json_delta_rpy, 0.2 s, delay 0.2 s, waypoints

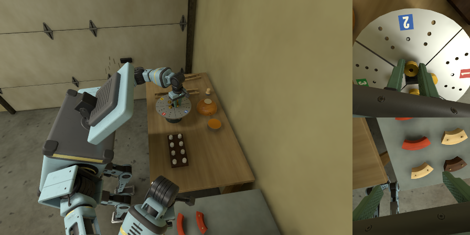R 420 -362 1025, 1 0 -100, 0 -100 0, 110. L 561 299 948, 0 0 -100, -90 -43 0, 25. Base. Camera 429 -549 1769, 10 66 -74, 99 -15 0

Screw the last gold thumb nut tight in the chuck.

{"right": {"position": {"x": -0.3, "y": -0.4, "z": 0.0}, "rotation": {"roll": -0.1, "pitch": 0.4, "yaw": 0.0}}, "left": {"position": {"x": 0.1, "y": 0.1, "z": -10.2}, "grip": 0.00}, "base": {"forward": 0.0, "left": 0.2, "turn_left": 0.0}}
